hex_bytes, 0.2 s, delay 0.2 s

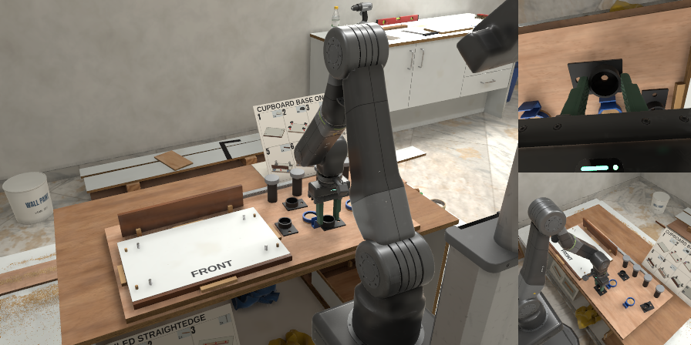R 176 758 1111, 1 100 0, -94 1 -35, 41. Base. Camera 1671, -2 48 88, 100 3 0

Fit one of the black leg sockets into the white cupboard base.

801A947F88127F97E1B4E800800800
